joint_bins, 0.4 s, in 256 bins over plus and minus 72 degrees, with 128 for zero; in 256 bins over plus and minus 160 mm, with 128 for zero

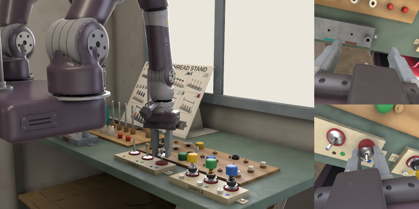R joints -17 33 32 105 1 10 -14, 373 -93 51, -1 0 -100, 50 -87 -1, 28. L joints 20 16 25 104 0 35 -20, 396 311 190, 0 0 -100, 0 -100 0, 94. Torso joints 745. Base. Camera -360 -944 385, 63 75 -17, 76 -65 -1

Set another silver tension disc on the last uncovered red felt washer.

128 133 130 125 127 124 130 113 128 128 128 128 128 128 128 255 128 128 128 128
